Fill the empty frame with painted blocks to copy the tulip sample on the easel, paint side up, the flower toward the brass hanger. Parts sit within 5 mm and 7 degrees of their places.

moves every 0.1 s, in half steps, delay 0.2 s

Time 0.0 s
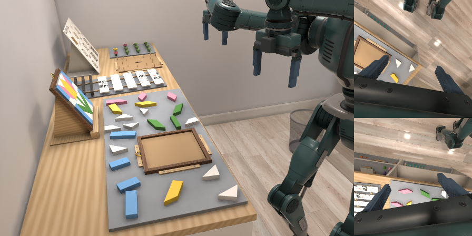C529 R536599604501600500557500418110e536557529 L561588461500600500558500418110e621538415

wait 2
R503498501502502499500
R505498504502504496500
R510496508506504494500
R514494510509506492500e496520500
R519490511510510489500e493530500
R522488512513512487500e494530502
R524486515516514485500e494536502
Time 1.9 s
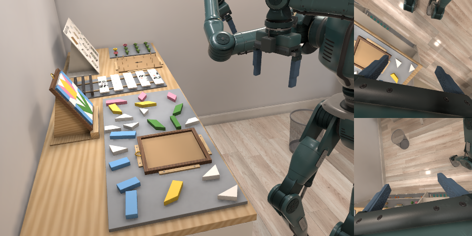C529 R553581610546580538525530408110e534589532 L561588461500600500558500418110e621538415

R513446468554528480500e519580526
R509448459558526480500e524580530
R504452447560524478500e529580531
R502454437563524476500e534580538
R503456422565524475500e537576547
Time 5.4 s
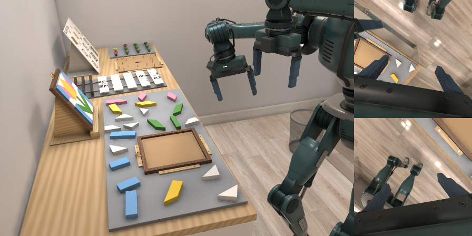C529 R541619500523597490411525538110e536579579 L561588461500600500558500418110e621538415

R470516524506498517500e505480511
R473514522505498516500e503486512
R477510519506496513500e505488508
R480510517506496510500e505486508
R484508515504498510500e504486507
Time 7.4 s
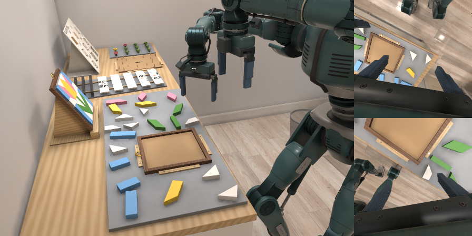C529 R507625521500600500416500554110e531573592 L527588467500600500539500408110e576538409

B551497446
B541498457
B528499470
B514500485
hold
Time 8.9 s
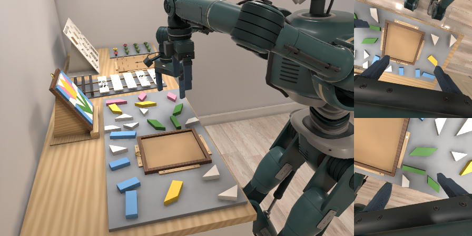C529 R486627531500600500429500571104e523574598 L498594475500600500529500404100e536540410

R432534401499514503460 L489620424500446500460e507540444
R429536396498514504462 L490626421500444500466e507542448
R429536396498514504500 L489622424500444500500e506548454
R429536396498516504500 L492610432500450500500e503546465
R431538395498516504500 L492592443498458501500
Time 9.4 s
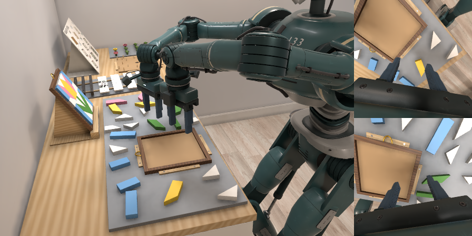C529 R467637503498600499440499580054e505578569 L495627454500600500573500432051e536553394

R429542396498514504500 L495564458498470501500
R431546399498514504500 L497540473501482502500
R439546411498512504500 L498518489501492502500
R448542426498510504500 L500506496
R461530446498508504500
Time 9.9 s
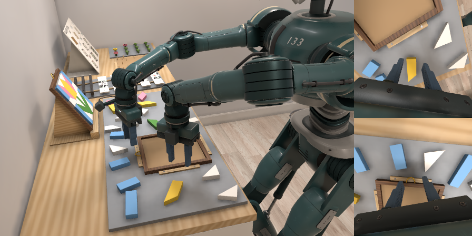C529 R451647479496600499450499586043e500583542 L494643445500600501587501452044e537559389

R475520464498506504500
R485510481
hold
hold
hold
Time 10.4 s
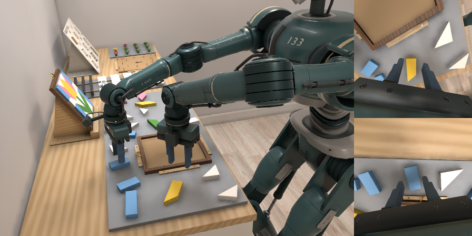C529 R443653469494600497454500589043e505587517 L494643445499600500588501452044e537560389

R498510501
R498520501
R498524501
R500520500
R500514500
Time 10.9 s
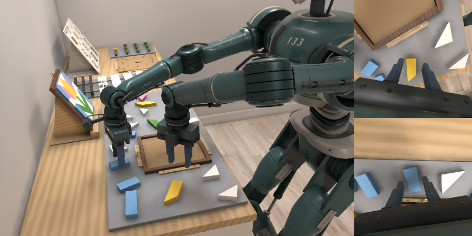C529 R443655469494600497454500589043e505588516 L494643445499600500588501452044e537560389

R500508500
hold
hold
R500500500500500500460
R500500500500500500460
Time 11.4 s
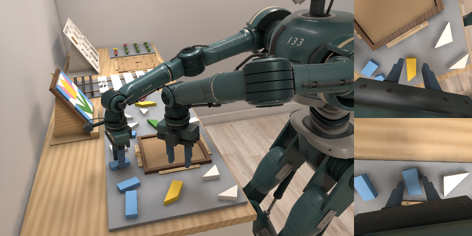C529 R443658469494600497454500589043e506590514 L494643445499600500588501452044e537560389

R500500500500500500460
hold
hold
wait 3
R500484500
R501468502 L497500499500498500500
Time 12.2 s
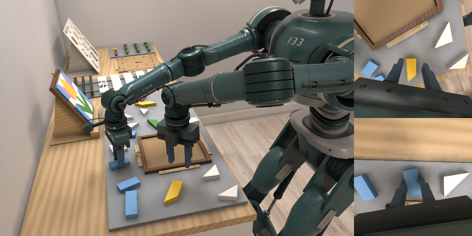C529 R443658469494600497454500589030e506590514 L494643445499600500588501452044e537560389

R503458508500502500500 L486502490500492500500
R511458517500504500500 L471506481500484500500
R523468535502508499500 L452508466500474500500
R535480556502510499500 L441510459500468500500
R546492573499514498500 L432514453500464500500
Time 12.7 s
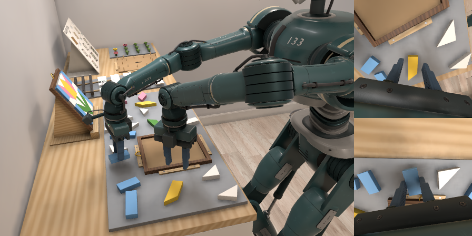C529 R445649471493600498456499590030e502585527 L489643442500600500591501459044e537562389

R560502590499518498500 L420522445500458500500
R567508602501522497500 L414528439500452500500
R565514598501520497500 L417530441498454501500
R554514582501518497500 L430528450498462501500
R539512558501512497500 L450520466498474501500
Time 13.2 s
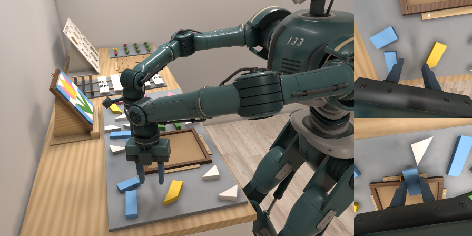C529 R459649493493600499470499595030e502584560 L469649428500600501600500496044e532571396

R525508536502508499500 L470512479498484501500
L486504492
R503500505 L494500499501498502500
hold
hold
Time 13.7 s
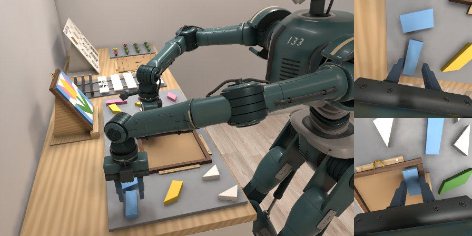C529 R466651504493600500478499598030e505584569 L460652422500600500599500513044e529576402

R500504500 L497510499
R500510500497500499500 L494520502498500501500
R500514500 L497526502
R500512500 L498522501
R500514500 L500514500
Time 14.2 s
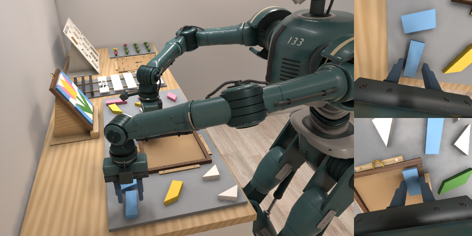C529 R467651504494600499478500598030e505585570 L459654422500600500599500513044e529578403

R500518500 L500508500500500500460
R498518501 L500504500500500500460
R497514499 L500502500500500500460
R496508500
hold
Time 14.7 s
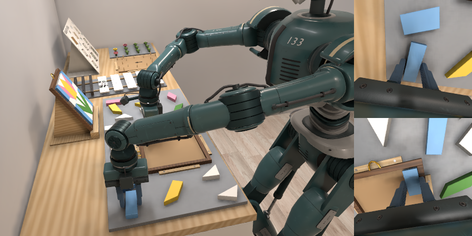C529 R466656504494600498478500598030e505587569 L459658422500600500599500513031e528580404

hold
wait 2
R498500501501500502510
R498500501501500502509
hold
hold
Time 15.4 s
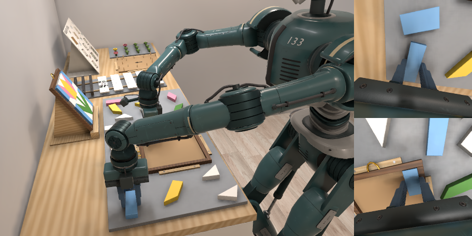C529 R466656504493600499478500598037e505587569 L459658422500600500599500513030e528580404

R500492500 L498492501
R500478500 L498476501
R490466504499504498500 L503462505500496500500
R476462511501508497500e496474498 L510456508500492500500
R452474521500514496504e492482488 L522462524500476500500e507458481
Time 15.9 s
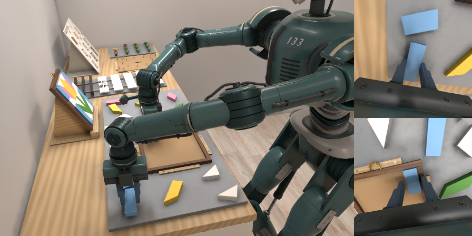C529 R466653504493600499478500598039e505586569 L459655422500600500599500514030e529579403

R423494532501520494500 L540472548502454499500e506454484
R412512537501522494500 L558484572502434499500
R414518536501522494500 L571494585500420500500
R428516529502520496500 L580498596500412500500
R452510521501514497500 L582500599500408500500
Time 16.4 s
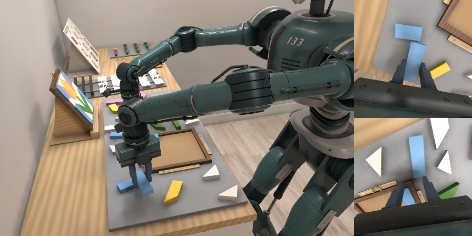C529 R447651512499600500496500600043e503584562 L471647436500600500583500556030e531566399

R470506512500508500500 L583502601502404499500e495456534
L583506601502404499500
L580510596500410500500
L570514584500420500500
L555514567500436500500
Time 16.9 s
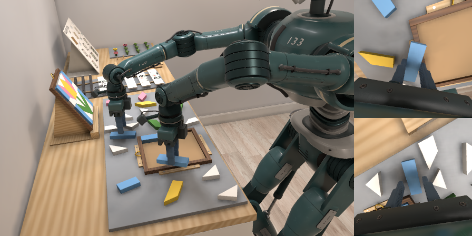C529 R439653515500600501503499600043e501586556 L493649462500600500514500599030e530555408

L536508546500456500500
L522504527500474500500
hold
hold
hold
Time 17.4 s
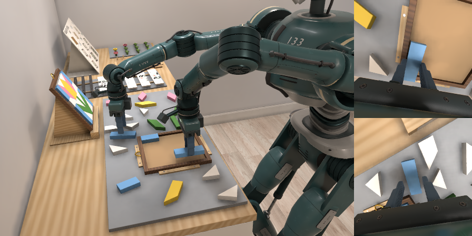C529 R439653515500600501503499600043e502586556 L502651473500600499479501598030e528553417

R500510500502500499500 L503502498502498499500
R502520499 L507506496
R502526499 L505510497502500499500
R500522500 L502512499
R500516500 L500514500
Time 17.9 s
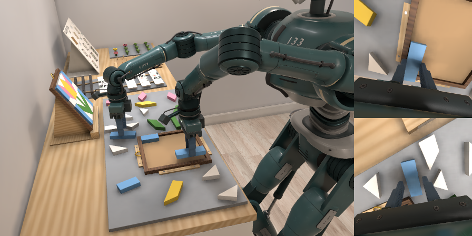C529 R440656515500600501503499600043e502587555 L503652472501600500478500598030e529553416

R499508498500500500460 L500518500
R499502498500500500460 L502518499
R500500500500500500460 L502514499
L502506499
L503502498
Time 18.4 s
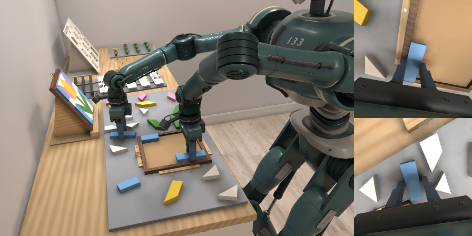C529 R440658515500600501503499600043e502588554 L503656472501600501478500598030e528556416

R500500500500500500460
hold
hold
hold
hold
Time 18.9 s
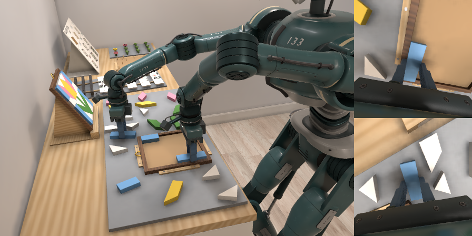C529 R440658515500600501503499600030e502588554 L503656472501600501478499598030e528556416

L500500500500500500510
L500500500500500500509
hold
L500500500
R500492500 L500492500
R500476500 L500476500
R504462500 L506464494500492500500
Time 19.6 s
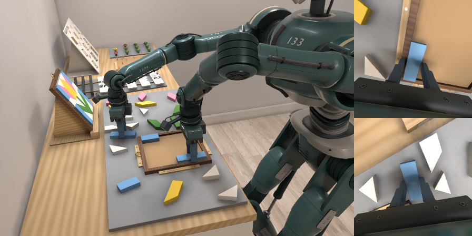C529 R440658515500600502503498600030e502588554 L504656471501600501478499598039e528555416

R513456499500498500500 L516462480500480500500
R536462496499496498500 L532474461500462500511e522456472
R564470492499492498500 L548494438500442500500e526466452
R596484491502488499500 L556510428500432500500e526496429
R620494487502484499500 L556516428502432499500e527524412
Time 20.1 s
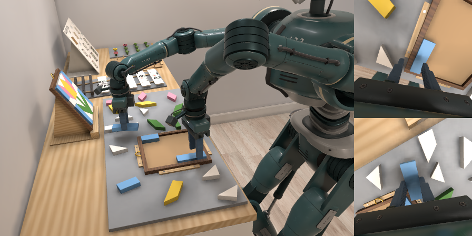C529 R447648514500600501500499600030e503583563 L510649464500600501453499588050e533547409

R632502487499482498500 L546514442501444497500e524534418
R636508487499482498500 L532510461499462498500e519532440
R627514488501482497500 L515506479498478501500e512520464
R612518490501484497500 L506502491e505512485
R586514493501488497500 L502500499e501504497
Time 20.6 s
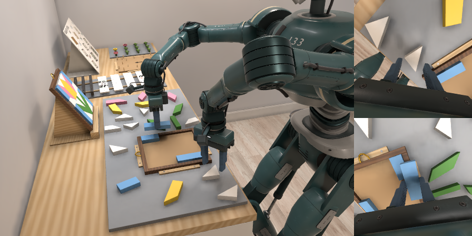C529 R480649511499600501484499599030e509583578 L520652451500600501421499561050e538553391

R561510495
R533506496502496499500
R513502499
hold
hold
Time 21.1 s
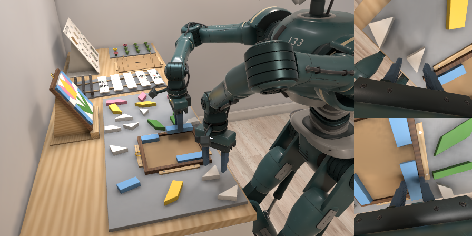C529 R493651509500600502478498597030e510584580 L520652450500600501420499560050e538553391

hold
R498504501498500501500 L499510498
R498508501 L497520499499500498500
R498510501497502499500 L497524499
R497512499 L499522498e495524496
R500516500500500500500 L502516499e498530489
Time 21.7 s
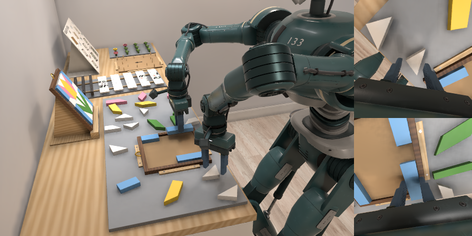C529 R493652510500600501478499598030e511584581 L519655450501600501420500560050e537556392

R502518499 L500508500500500500460e502522485
R500516500 L498502501500500500460e500510496
R501514502 L500502500500500500460
R502508503 L500500500500500500463
hold
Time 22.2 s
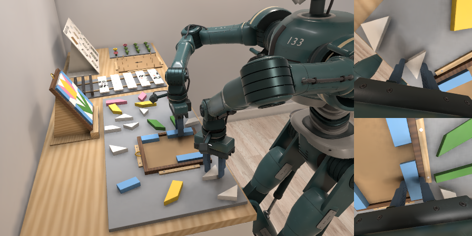C529 R493656510500600501478499598030e511586581 L519657450501600501420500560037e537560390

R501500502
hold
R501500502
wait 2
R501500502500500500510
R501500502500500500509
R500500500
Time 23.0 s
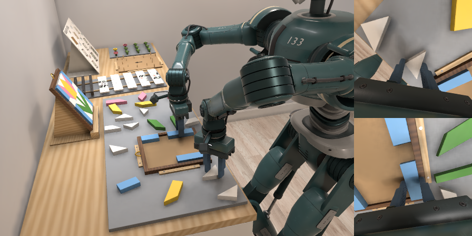C529 R494657510500600501478499598033e511586581 L519657450501600501420500560037e537560390

hold
R499498498 L500498500
R500484500 L500484500
R499470503500498500500 L501470502
R499462517500490500500 L499460506
R499464536500476500500 L494458516500498500500
